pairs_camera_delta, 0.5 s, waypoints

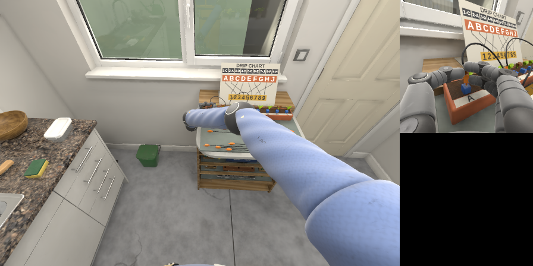R 83 -207 1231, 51 -60 61, 86 35 -37, 1, tips 0 -14 158, 15 4 159, -15 15 160. Base. Camera 1712, 0 -68 -73

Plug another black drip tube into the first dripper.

position x=+1 y=+3 z=+3 rotation rx=+0.0 ry=-0.1 rz=-0.1 grip=-1 thumb thumb_x=+0 thumb_y=+16 thumb_z=-11 index index_x=+0 index_y=-12 index_z=-8 middle middle_x=+0 middle_y=-15 middle_z=-8 | base forward=+0 left=+0 turn_left=+0.0
